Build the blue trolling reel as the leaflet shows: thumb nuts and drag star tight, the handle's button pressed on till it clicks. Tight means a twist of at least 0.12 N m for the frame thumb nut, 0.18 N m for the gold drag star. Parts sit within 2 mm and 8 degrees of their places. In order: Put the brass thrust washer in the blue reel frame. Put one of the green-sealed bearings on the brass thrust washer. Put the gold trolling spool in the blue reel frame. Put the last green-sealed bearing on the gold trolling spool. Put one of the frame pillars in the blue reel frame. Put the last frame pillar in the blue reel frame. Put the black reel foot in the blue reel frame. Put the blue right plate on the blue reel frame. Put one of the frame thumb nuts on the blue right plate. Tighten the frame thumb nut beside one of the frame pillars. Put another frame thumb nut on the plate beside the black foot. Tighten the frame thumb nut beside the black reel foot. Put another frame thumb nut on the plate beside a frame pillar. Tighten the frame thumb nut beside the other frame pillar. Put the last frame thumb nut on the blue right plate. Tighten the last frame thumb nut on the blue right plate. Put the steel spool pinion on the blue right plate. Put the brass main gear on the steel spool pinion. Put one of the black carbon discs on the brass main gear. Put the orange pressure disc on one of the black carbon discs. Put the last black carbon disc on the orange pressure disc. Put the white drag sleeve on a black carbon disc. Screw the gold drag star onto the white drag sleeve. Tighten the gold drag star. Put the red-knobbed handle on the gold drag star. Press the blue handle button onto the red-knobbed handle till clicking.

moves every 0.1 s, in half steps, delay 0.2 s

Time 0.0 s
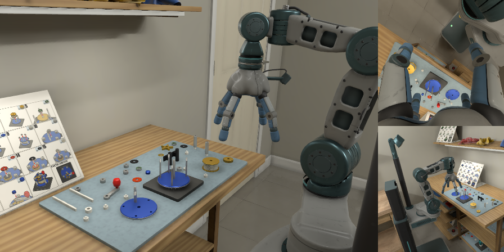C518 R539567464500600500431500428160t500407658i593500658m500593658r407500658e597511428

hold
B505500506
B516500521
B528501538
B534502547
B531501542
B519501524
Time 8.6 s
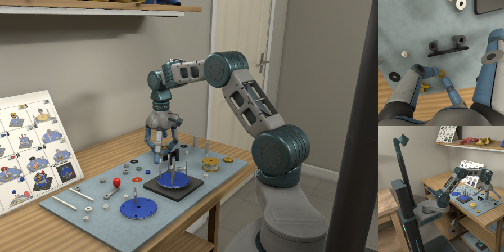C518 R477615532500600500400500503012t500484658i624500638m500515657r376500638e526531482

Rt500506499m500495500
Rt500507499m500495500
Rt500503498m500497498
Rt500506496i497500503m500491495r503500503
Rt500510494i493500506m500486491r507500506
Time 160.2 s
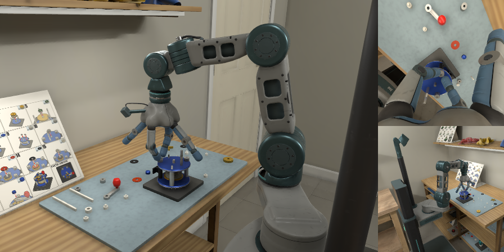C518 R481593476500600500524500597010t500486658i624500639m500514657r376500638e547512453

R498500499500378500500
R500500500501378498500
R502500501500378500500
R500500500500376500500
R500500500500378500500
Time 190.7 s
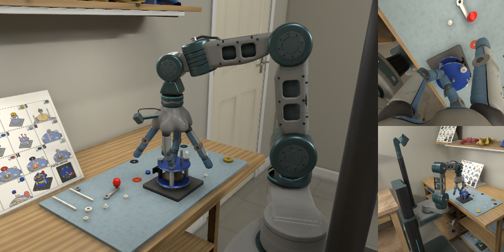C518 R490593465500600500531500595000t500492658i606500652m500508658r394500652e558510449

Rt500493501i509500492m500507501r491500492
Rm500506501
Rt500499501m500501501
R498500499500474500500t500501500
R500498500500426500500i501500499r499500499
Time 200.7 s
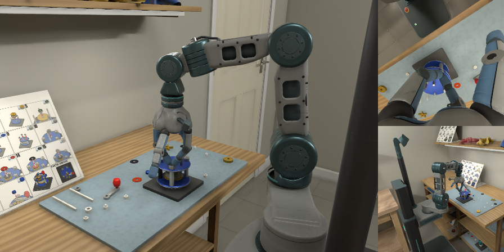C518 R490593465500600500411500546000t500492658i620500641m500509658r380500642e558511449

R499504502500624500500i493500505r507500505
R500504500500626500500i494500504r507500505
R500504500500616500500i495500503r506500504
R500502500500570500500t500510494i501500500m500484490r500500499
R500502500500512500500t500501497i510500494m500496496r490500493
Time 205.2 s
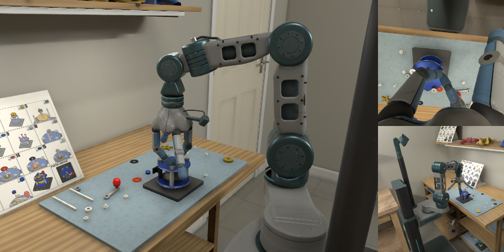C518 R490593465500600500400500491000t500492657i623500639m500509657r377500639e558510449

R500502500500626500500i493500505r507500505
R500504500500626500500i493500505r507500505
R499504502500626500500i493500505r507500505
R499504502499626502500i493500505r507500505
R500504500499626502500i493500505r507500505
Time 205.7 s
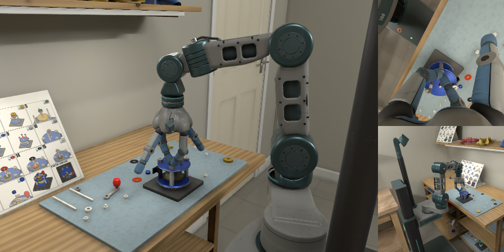C518 R490593465500600500440500580000t500492657i613500647m500509657r387500647e558511449

R499504502500616500500t500514492i494500504r506500504
R499502502500570500500t500509494i501500499m500485491r499500499
R500502500500520500500t500501498i511500492m500496497r489500492
Rt500494500m500504500r487500491
Rt500494500i516500488m500506500r488500491
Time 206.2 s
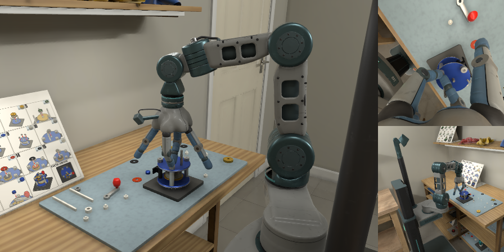C518 R490593465500600500531500595000t500492657i605500653m500509657r395500653e558510449

Rt500494501m500507501r490500492
Rm500506501r493500494
Rt500499500m500502500
R500500500500472500500
R500500500500426500500i501500499m500499500
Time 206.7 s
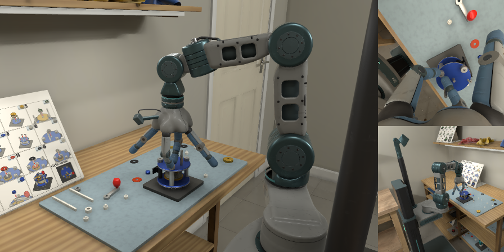C518 R490594465500600500531500595011t500485657i623500639m500515657r378500640e558510449

R500500500500390500500r499500499
R500500500500378500500
R500500500500378500500
R500500500500378500500
R500500500502378501500
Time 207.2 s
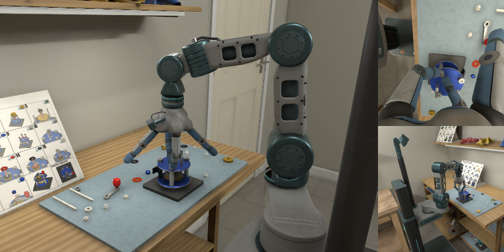C518 R490594465500600500463500593010t500485657i624500638m500514657r376500639e558510449

R500500500502378501500
R500500500501378498500t500504500m500495500
R499500502501378498500
R498502499500406500500t500504500m500495500
R500502500500460500500t500505500m500495500
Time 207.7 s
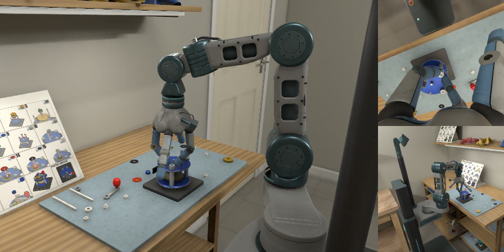C518 R490594465500600500400500497007t500487657i624500638m500513658r376500638e558510449

R500502500500524500500t500505500m500495500
R500502500500580500500t500505500
R500504500500612500500t500506497i499500501m500490495r501500501
R500506500498624499500t500510493i496500504m500483489r504500504
R500506500498626499500t500514491i493500506m500478485r507500506
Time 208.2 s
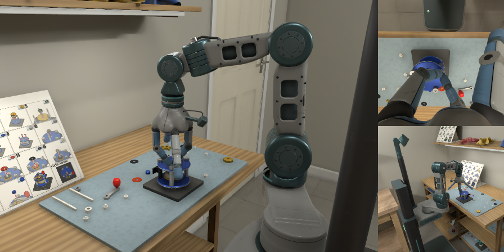C518 R490593465499600500400499492000t500491658i624500638m500509659r376500638e558510449

R500504500500626500500t500514491i493500506r507500506
R501504498500626500500i493500506r507500506
R500504500500626500500i493500505r507500505
R498504499498626499500i493500505r507500505e498504506
R498504499498626499500i494500504r506500504
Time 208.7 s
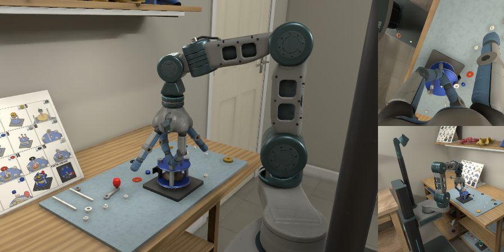C518 R490593465499600500449499586000t500491657i617500644m500508658r383500645e558510448

R500504500499594502500t500513493i498500502m500481488r502500502
R498502499500542500500t500506496i505500496m500491493r495500496
R498502499500480500500t500498499i511500491m500502498r489500492
R498502499500422500500t500495500i512500490m500506500r491500493
R500500500499388502500t500494501i509500492m500507501r494500495
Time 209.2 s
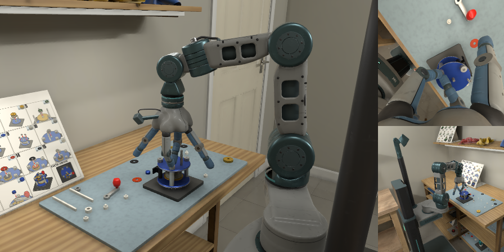C518 R490593465500600500532500595000t500491657i611500649m500508658r389500649e558511449

R500500500499378502500m500505501r494500495
R500500500500378500500
R500500500500378500500
R500500500500378500500i501500499r498500498
R500500500502378501500
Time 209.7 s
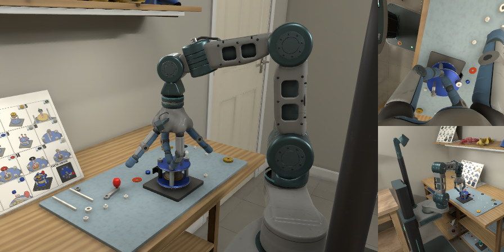C518 R490594465500600500444500583009t500486658i623500639m500514657r378500640e558510449

R500500500502376501500t500506500m500496500
R500502500501376498500
R500502500501408498500m500496500
Rt500505499m500495500
R498502499500524500500m500495500
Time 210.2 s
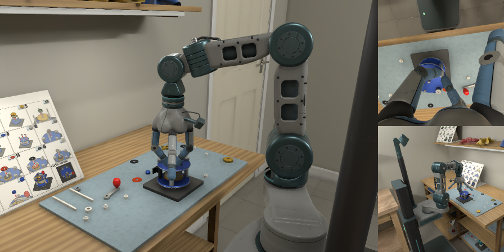C518 R490594465500600500401500485004t500489658i624500638m500512657r376500638e558510449

R500502500500580500500t500503499m500497500
R500504500500614500500t500506497i499500501m500492495r501500501
R500504500500624500500t500512493i496500504m500484490r504500504
R500504500500626500500t500515491i493500506m500479486r507500506
R499504502500626500500i493500506r507500506
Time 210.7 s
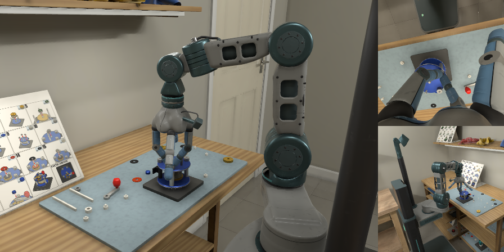C518 R490593465500600500401500513000t500492658i624500638m500509658r376500638e558510449

R499504502500626500500i493500506r507500506
R499504502500626500500i493500505r507500505
R499504502499626502500i493500505r507500505
R500504500499626502500i494500504r506500504e504504505
R500504500500596500500t500513492i498500502m500482488r502500502
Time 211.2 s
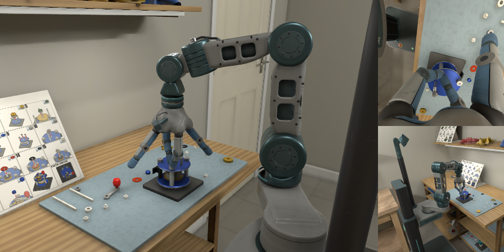C518 R490594465500600500469500595000t500492658i615500646m500509657r385500646e558510448

R500502500500542500500t500505496i505500496m500491494r495500496
R500502500500478500500t500497499i511500491m500502499r489500492
R502502501500422500500t500494500i512500490m500505500r491500493
R500500500500390500500t500493501i509500492m500506501r494500495
R500500500500380500500r494500495
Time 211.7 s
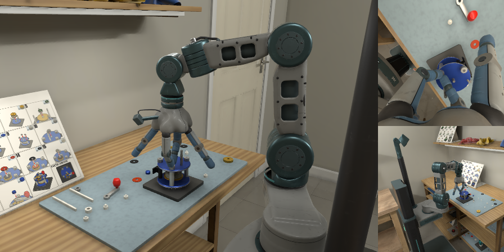C518 R490594465500600500524500597000t500492657i615500646m500509657r385500646e558511449

R500500500500378500500t500498501m500502501
R500500500500376500500
R498500499500376500500t500501500r498500498
R500500500500378500500
R500500500501378498500t500506500m500494500
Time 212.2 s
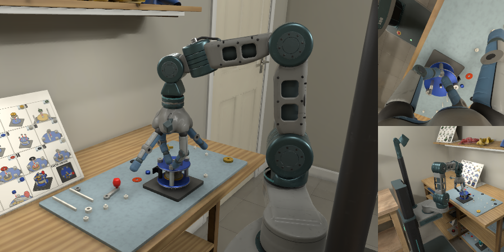C518 R490594465500600500419500559010t500485658i624500638m500514658r377500639e558510449

R500502500501378498500
R500502500500408500500t500506500m500494500
Rt500504498m500495498
R500504500500524500500t500510495i496500503m500486493r502500502
R498504499500580500500t500514492i493500506m500479487r506500505
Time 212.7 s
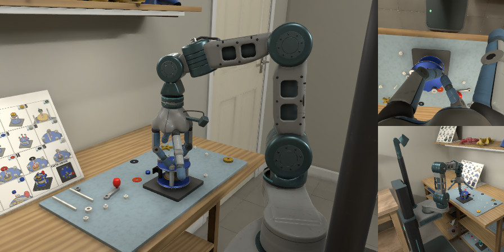C518 R490594465500600500404500471002t500490659i624500638m500511659r376500638e558510449

R500504500500614500500t500515491m500478486r507500506
R500504500500624500500i493500505r507500506
R500504500500626500500i493500505r507500505
R500504500500626500500i493500505r507500505
R500504500498626499500i493500505r507500505
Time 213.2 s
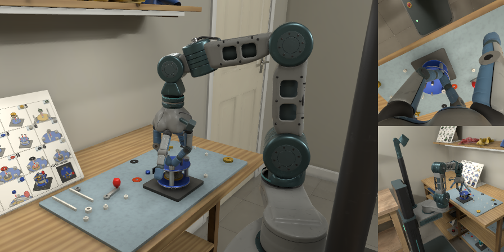C518 R490594465499600500406499535000t500492657i617500644m500508657r382500644e558510449

R500504500498626499500i493500505r507500505
R500504500500626500500i493500504r507500505e499502504
R500504500500624500500i493500504r506500504
R500504500499594502500t500513493i497500502m500481488r502500501
Rt500505496i507500495m500490493r493500495
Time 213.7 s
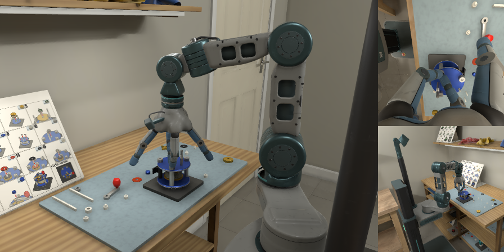C518 R490594465500600500492500600000t500492657i607500651m500508657r392500651e558510449

R500502500500506500500t500497499i514500490m500502498r484500488
Rt500494500i517500488m500506500r484500488
Rt500493501m500507501r488500491
Rt500495501m500505501r493500494
Rt500499501i505500496m500502501
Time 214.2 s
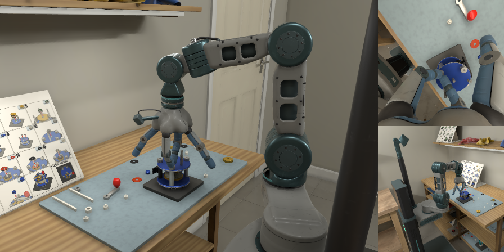C518 R490594465500600500530500595000t500490656i615500645m500510656r383500644e558510449

R500500500500492500500
R500500500500450500500t500501500
R500500500500406500500
R500500500500384500500
R500498500500378500500
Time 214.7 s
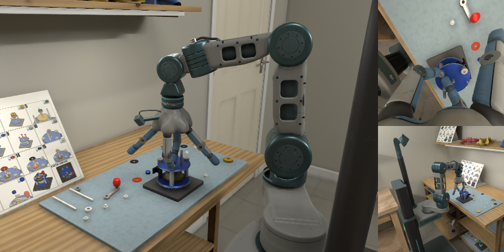C518 R490594465500600500516500599009t500486658i624500638m500514658r376500638e558510449

R500498500500376500500
R500500500500376500500
R500502500500378500500
R500500500500378500500t500505500m500494500
R500500500502378501500
